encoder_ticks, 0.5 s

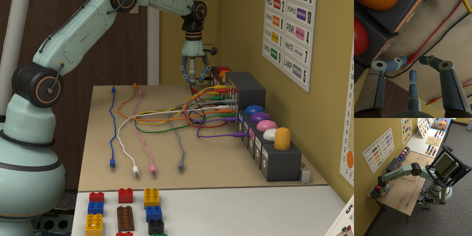R joints -18 29 66 -7 70 -155, 591 166 790, 3 -2 -100, -100 9 -3, 32, tips 0 -24 147, 21 12 147, -21 12 146. Torso joints 26. Base. Camera -372 -1710 1292, 41 86 -29, 90 -43 1
1846,2381,2799,1973,2845,280,32,0,-24,147,21,12,147,-21,12,146,26,0,0,2048

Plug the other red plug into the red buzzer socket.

1842,2387,2842,1969,2798,318,32,0,-24,147,21,12,147,-21,12,147,26,0,0,2048
